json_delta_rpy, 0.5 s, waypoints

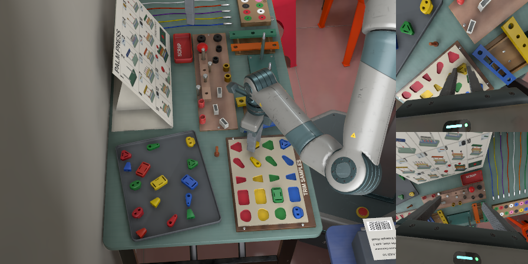R 596 85 977, 0 0 -100, 0 -100 0, 128. L 327 372 755, 0 0 -100, -14 -99 0, 30. Camera 170 1288 2029, 21 -57 -80, -95 -32 -2

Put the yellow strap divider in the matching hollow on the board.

{"right": {"position": {"x": 0.0, "y": -0.1, "z": 0.1}}, "left": {"position": {"x": 0.6, "y": -0.5, "z": -9.7}, "rotation": {"roll": -0.1, "pitch": -0.4, "yaw": 0.0}, "grip": 0.20}}
